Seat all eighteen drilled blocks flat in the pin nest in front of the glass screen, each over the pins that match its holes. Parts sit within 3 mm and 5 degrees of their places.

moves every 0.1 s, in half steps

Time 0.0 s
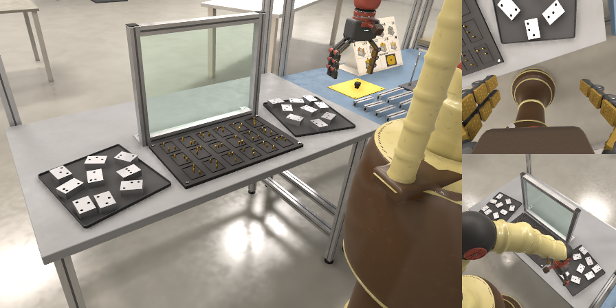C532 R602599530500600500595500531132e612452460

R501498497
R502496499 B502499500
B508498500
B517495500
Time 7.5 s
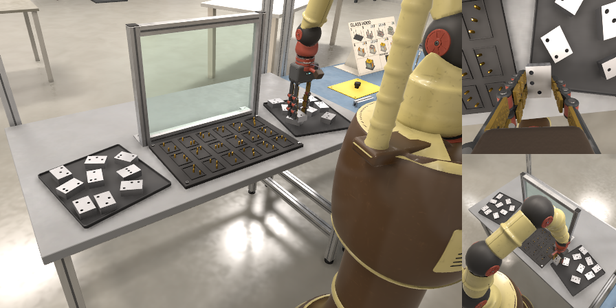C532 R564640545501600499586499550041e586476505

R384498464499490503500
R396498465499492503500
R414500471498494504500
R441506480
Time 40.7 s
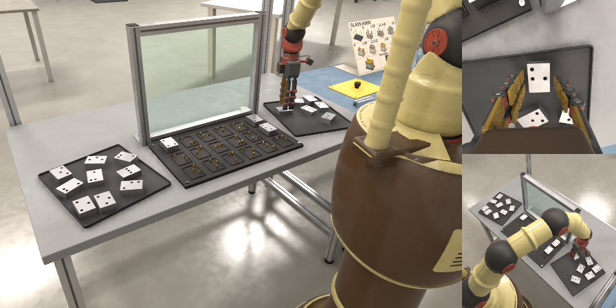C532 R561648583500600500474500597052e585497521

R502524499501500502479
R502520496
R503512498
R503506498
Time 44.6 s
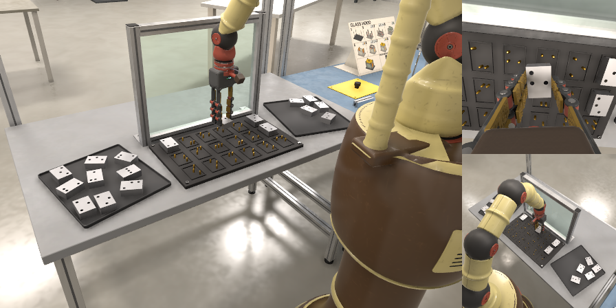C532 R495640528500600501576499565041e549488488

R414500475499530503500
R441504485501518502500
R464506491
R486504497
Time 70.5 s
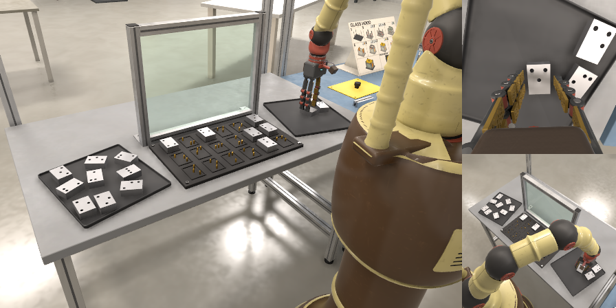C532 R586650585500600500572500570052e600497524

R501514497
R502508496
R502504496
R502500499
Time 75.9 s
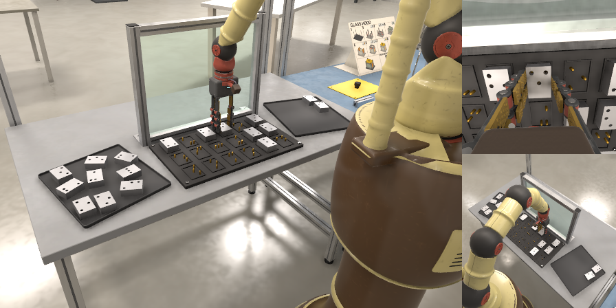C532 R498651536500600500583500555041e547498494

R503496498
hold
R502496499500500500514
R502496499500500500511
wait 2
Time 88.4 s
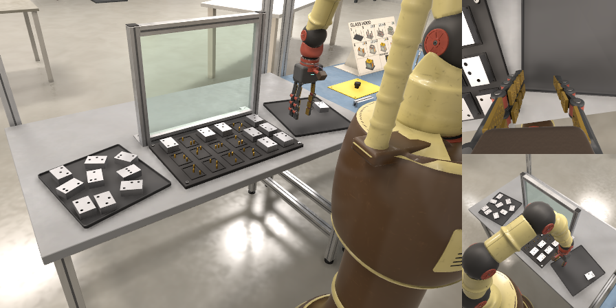C532 R572641552499600499590501543052e590479505

R575496606502514499500
R576496608502516499500
R577496610501516497500
R577498610502516496500
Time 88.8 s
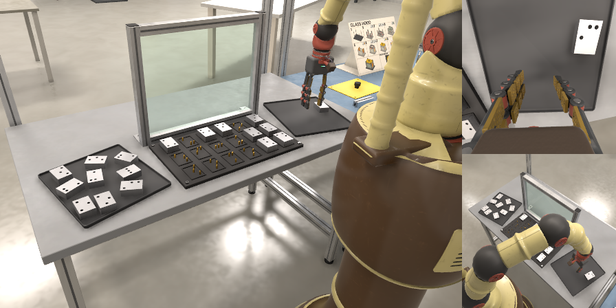C532 R588641575499600499594501533052e600485515

R575500606503514498500
R568502595502512499500
R557506580502512499500
R540514553
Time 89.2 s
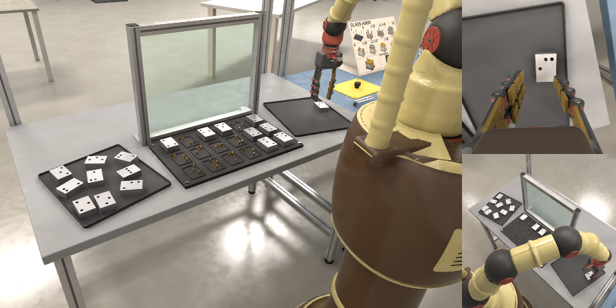C532 R600643594500600499597501524052e608494524

R522518529
R508512509
hold
R499496498
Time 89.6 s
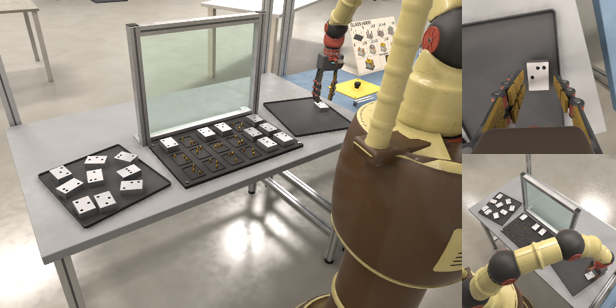C532 R602645596500600500597500524052e610498526

hold
hold
hold
R499498498
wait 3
R501506497
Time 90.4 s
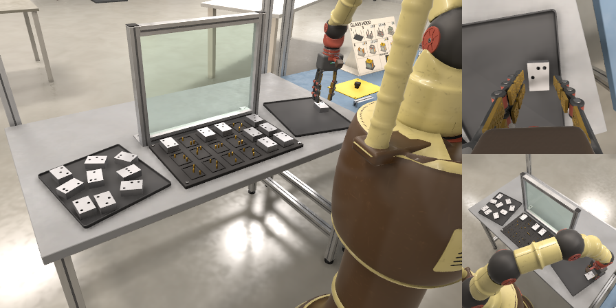C532 R602645596500600500597500524052e610498526

R500516496
R500524496
R499524498500498500479
R501520497
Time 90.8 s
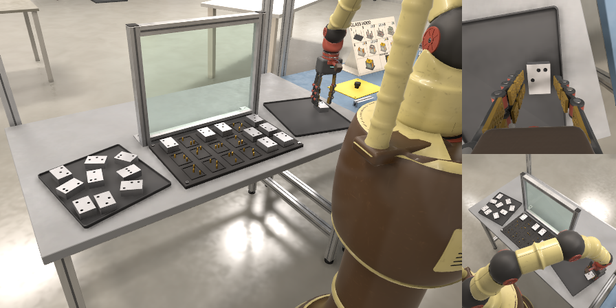C532 R602650596500600500597500525052e609501528

R501514497
R500506500
R501504497
hold
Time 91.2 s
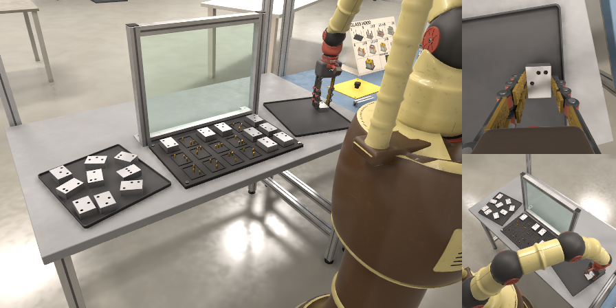C532 R602653596500600500597500525042e609503528

hold
hold
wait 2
R501498497
R501494497
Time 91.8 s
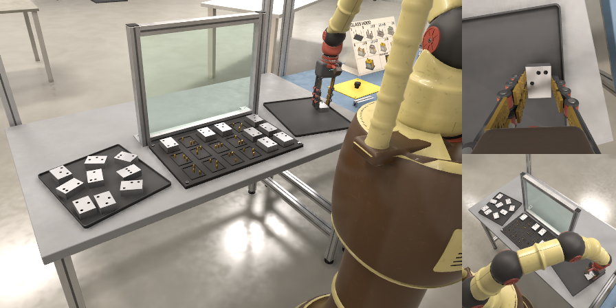C532 R602653596500600500597500525041e609503528

R501488497
R499476498
R500464500
R500458500
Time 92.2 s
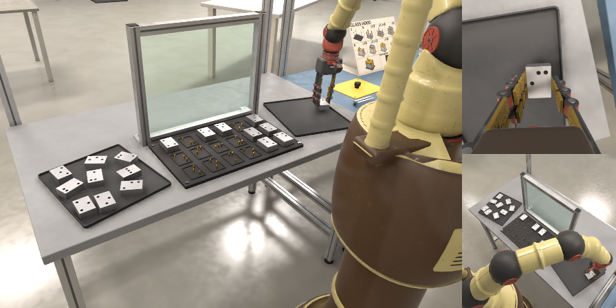C532 R602648596500600500597500525041e609500527

R502460499
R501474497
hold
R499496498
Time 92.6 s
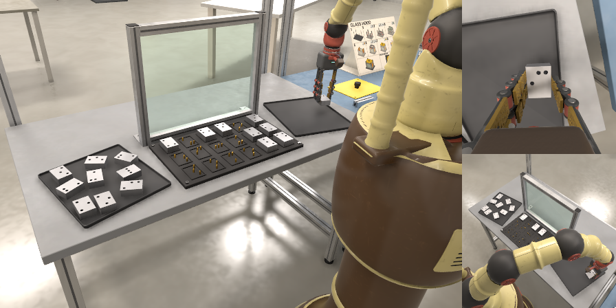C532 R602644596500600500597500525041e610497526

hold
R498492497
R487480487
R473470475501498502500
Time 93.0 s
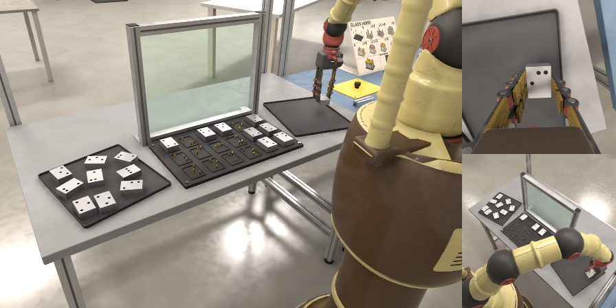C532 R600643595500600500597500525041e609496525

R448472457500496500500
R427482439500494500500
R410490426500492500500
R402494422500490500500
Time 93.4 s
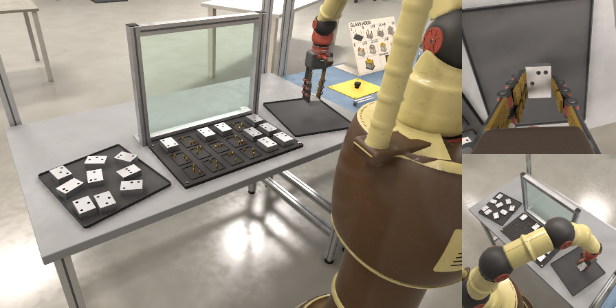C532 R585640583500600501596500530041e601489519

R401496420498490501500
R401496420498492501500
R402494422498492501500
R404496421498492501500
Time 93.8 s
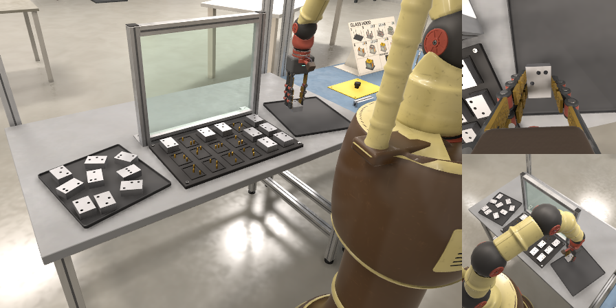C532 R565640566501600501594499535041e589485511

R404496421498492501500
R404496421499492503500
R402496422499492503500
R404498421499492503500
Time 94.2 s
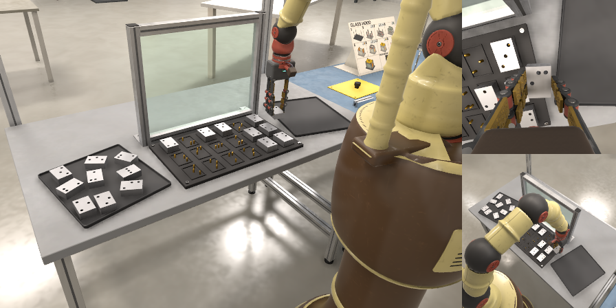C532 R545640550500600501591499540041e577483503

R402496422498492501500
R402496422498492501500
R402494422498492501500
R404496421499492503500
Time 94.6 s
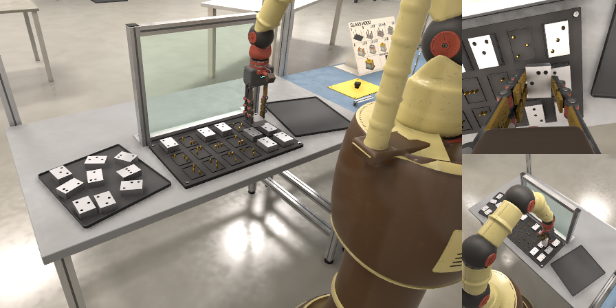C532 R525640534501600501589499546041e565482493

R402496422499492503500
R402496422499492503500
R402496422498490501500
R402496422498490501500
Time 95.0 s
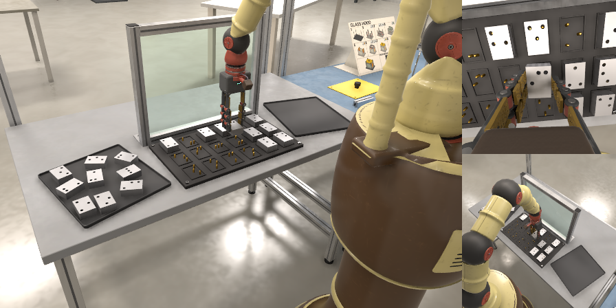C532 R504640518501600501586499551041e553484483

R401496423499492503500
R403496423499494503500
R412496430499494503500
R426500440498494501500
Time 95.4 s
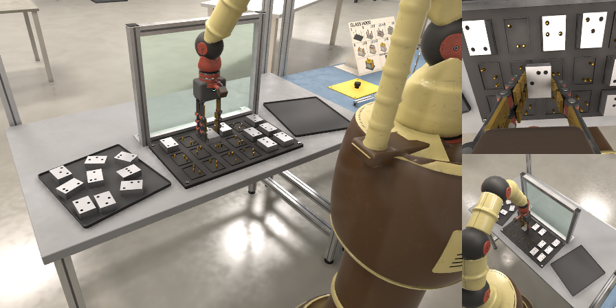C532 R485640503500600501583499555041e543487473

R450504458
R470508474
R488504488
hold
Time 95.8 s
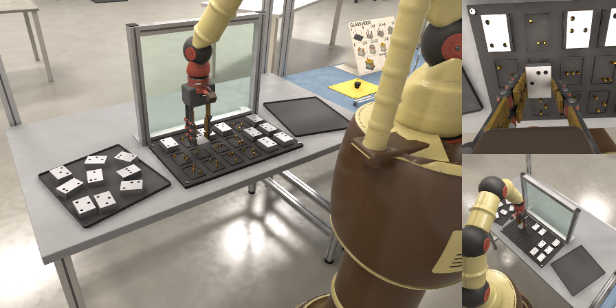C532 R479642498500600500583500556041e538490470

hold
hold
R502496499
hold
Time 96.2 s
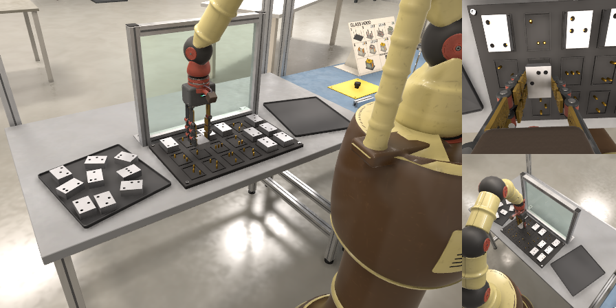C532 R479642498500600500583500556041e539490470

hold
hold
R504494500
hold
hold
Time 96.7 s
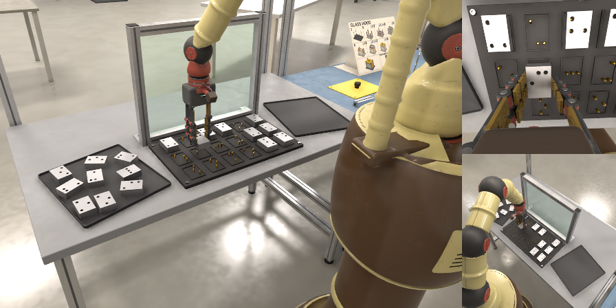C532 R480642498500600500583500556041e539490470

hold
R503504498
R503510498498500501500
R504518500
R503518501
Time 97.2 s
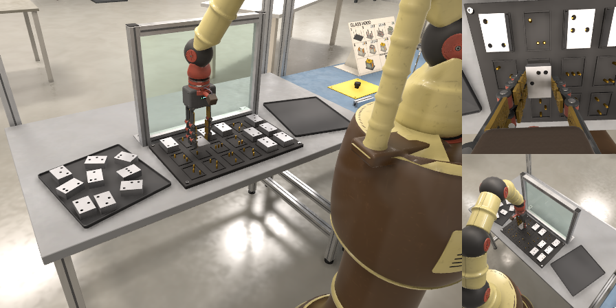C532 R480645498500600499583500556041e538492471

R503520498
R502518499
R503516498
R503514498
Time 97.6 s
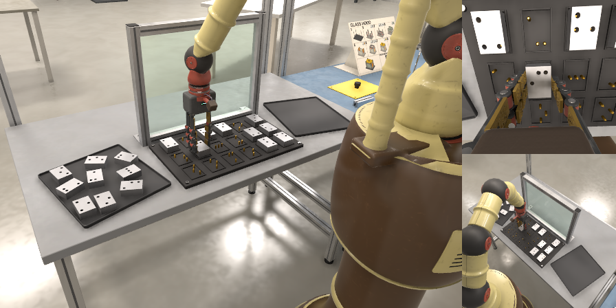C532 R480649498500600499583500556041e536495472

R503506498
hold
hold
R503498498500500500514
R503498498500500500511
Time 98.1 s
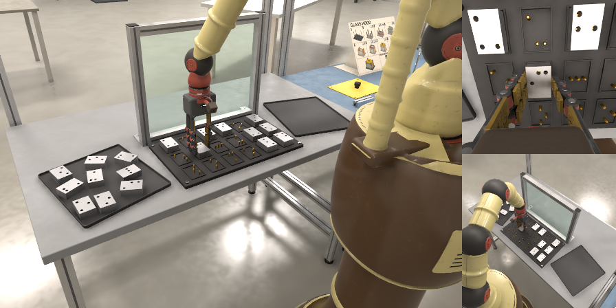C532 R480651498500600499583500556041e536496472

hold
hold
R502496499
R502496499
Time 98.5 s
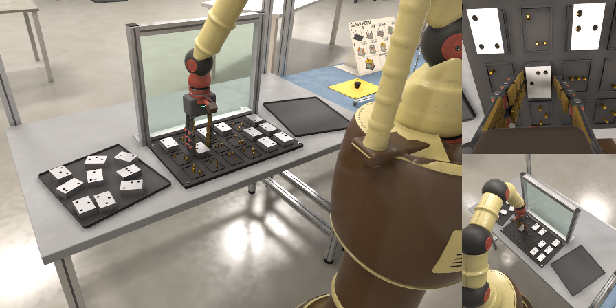C532 R480651498500600499583500556052e536496472

R502488499
R502476499
R502458499
R503448498
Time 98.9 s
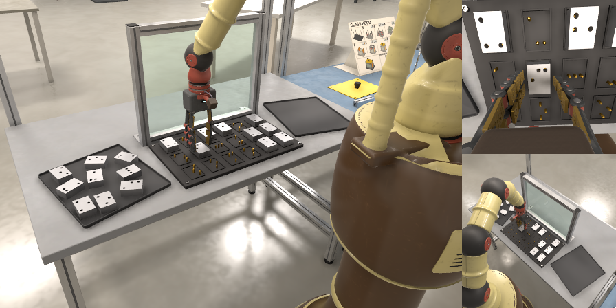C532 R480646498500600499583500556052e537493471

R502446499
R502458499
R502474499
hold
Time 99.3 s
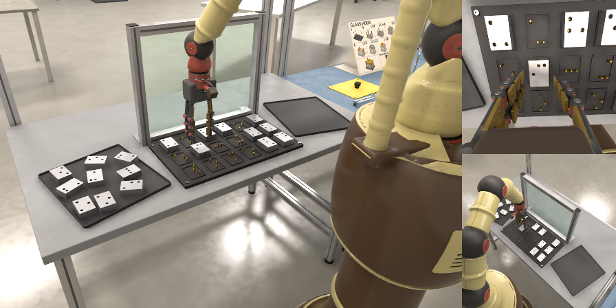C532 R480639498500600499583501556052e540488470

hold
hold
hold
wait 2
R504494500
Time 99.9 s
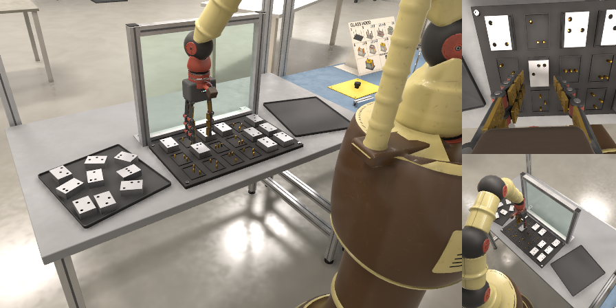C532 R480639498500600499583500556052e540488470

hold
hold
hold
B500501500
B499505500
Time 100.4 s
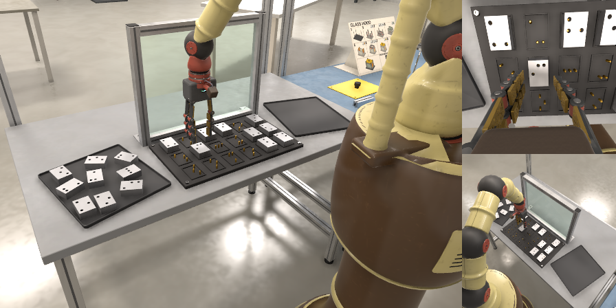C532 R480639498500600499583500556052e540488470

B497511500
B495517500
B493523500
B492528500
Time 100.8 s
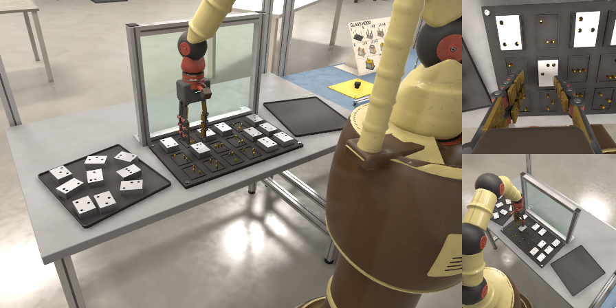C532 R476639496500600499583501556052e534488466

B490533500
B489537500
R503496498 B488541500
B487544501
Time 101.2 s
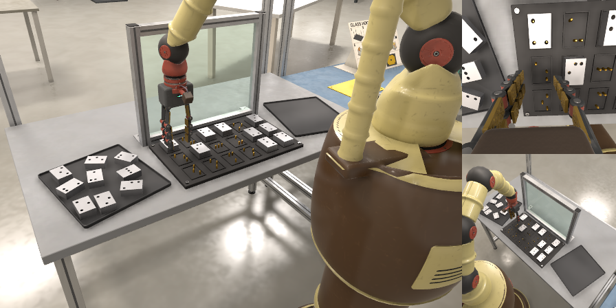C532 R462639486500600499583500556052e522488458

B486547501
B486548500
B486549500
B486549500
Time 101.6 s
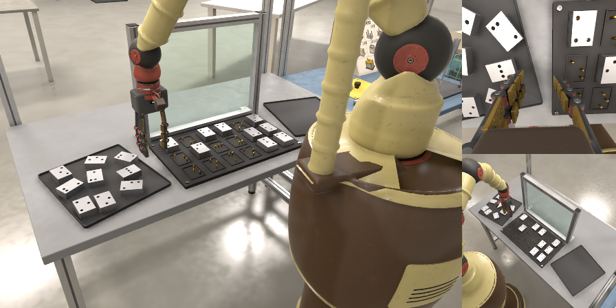C532 R445639474500600499583500556052e505488447

B486549500
B486547500
B487545500
B488542500
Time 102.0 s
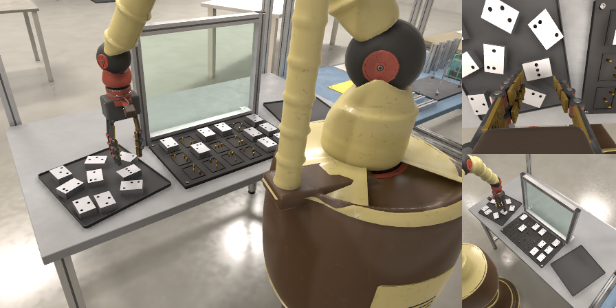C532 R430639465500600499583500556052e489488435

B489538501
B490534501
B492529500
B493524500
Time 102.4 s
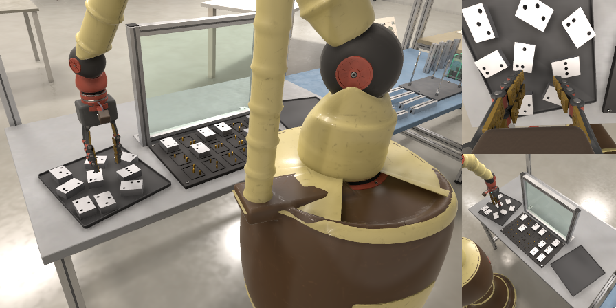C532 R417639456500600499583500556052e476488427

B495518500
B496512500
B498506500
hold
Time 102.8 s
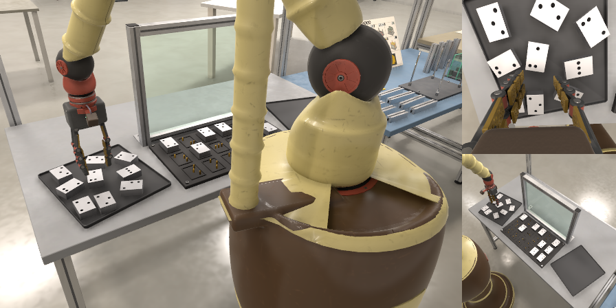C532 R411639452500600499583500556052e472487424

hold
hold
hold
R510500496500486500500
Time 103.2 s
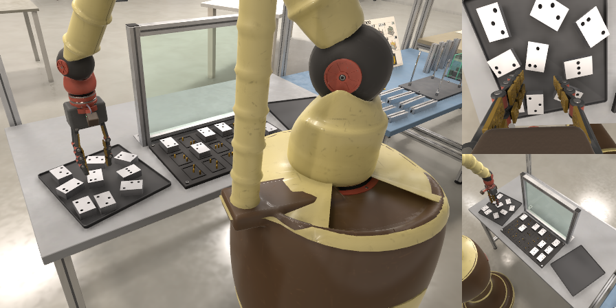C532 R411639452500600499583500556052e471488424

R523502495500472500500
R536504494500454500500
R542506493500442500500
R549510491500432500500
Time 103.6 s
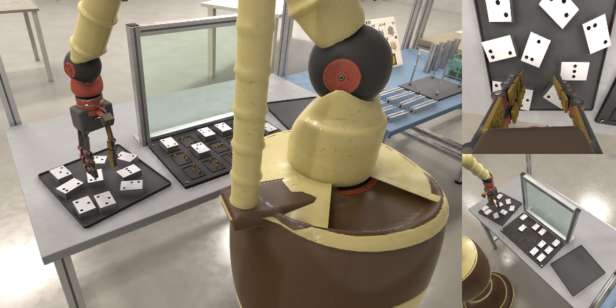C532 R417640451500600499563500578052e473486424

R553512491500428500500
R554510493501424502500
R556512491500426500500
R549508491500432500500
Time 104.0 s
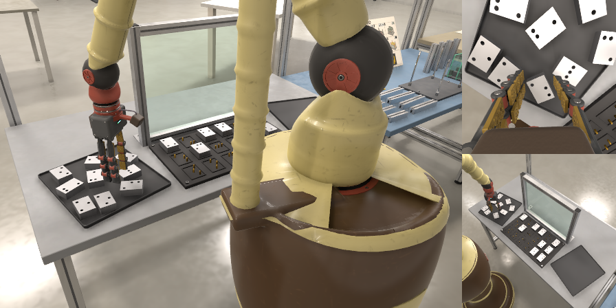C532 R427643450500600500516500599052e477485425

R541508491500442500500
R532506494500460500500
R524504497502476499500
R515500498
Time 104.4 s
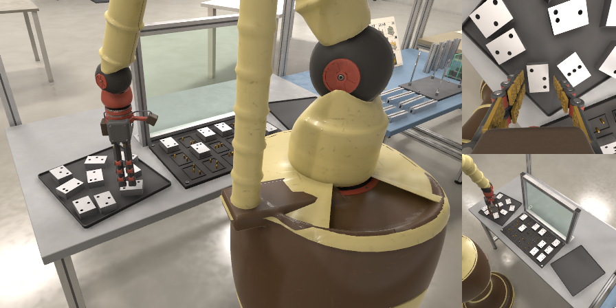C532 R434645449500600500485500599052e478484425

hold
hold
hold
R503506498500498500500
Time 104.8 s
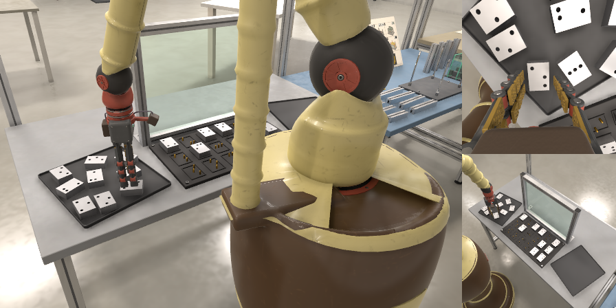C532 R434645449501600500483500599052e479484425

R503516498
R505524497
R502524499501500502479
R502520499
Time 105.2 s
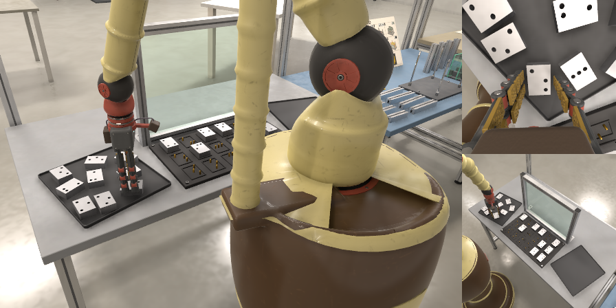C532 R435651448500600500483500598052e477487426

R503514498
R504508500
hold
R502498499
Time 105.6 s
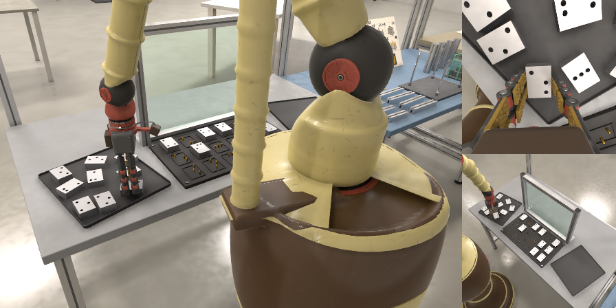C532 R435653449500600501483500598042e476489426

R502498499
hold
hold
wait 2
R502492499
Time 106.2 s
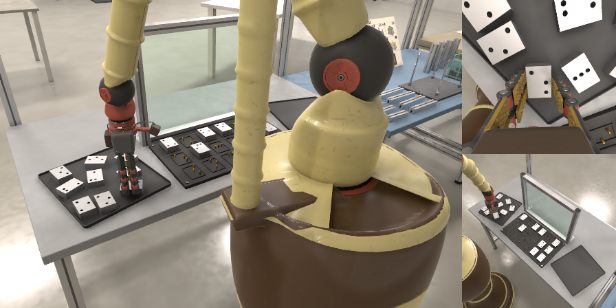C532 R435653449500600501483499598041e476489426

R502486499
R502474499
R503464498
R503458498
